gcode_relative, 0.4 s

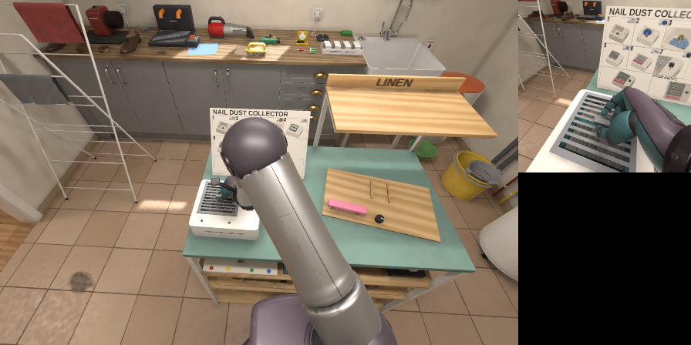R 527 327 104, 2 56 -83, 100 -5 -2, 12, tips 14 28 124, 15 66 126, 6 44 69, -10 41 63, -22 40 57. Base. Camera 20 159 847, 64 3 -76, 4 -100 0

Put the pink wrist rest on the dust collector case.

G91 G1 X-0.1 Y-13.1 Z33.0 A-0.1 B0.1 C-0.5 S29.3
M100 (thumb) 0.7 -11.4 0.1
M100 (index) 0.3 10.1 -0.1
M100 (middle) 0.4 -0.8 4.2
M100 (ring) 0.0 -0.6 1.4
M100 (little) 0.3 -0.8 2.3
